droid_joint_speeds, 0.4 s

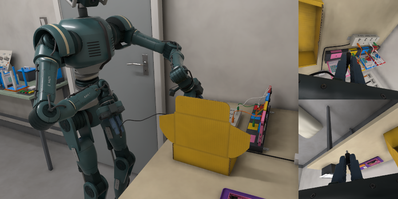R joints 40 41 -93 137 3 -107 113, 307 -157 156, 56 -19 -80, 38 92 5, 10. L joints 71 14 -87 75 39 -104 63, 564 148 211, 31 54 -78, -16 84 52, 10. Torso joints 498. Base. Camera 940 -861 676, -51 77 -38, 84 53 -6

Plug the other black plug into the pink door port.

[0.03, 0.00, -0.02, 0.01, 0.02, 0.00, 0.07, 1.00, 0.00, -0.03, 0.01, -0.04, -0.01, 0.00, 0.01, 1.00, 0.001, 0.000, 0.000, 0.000]
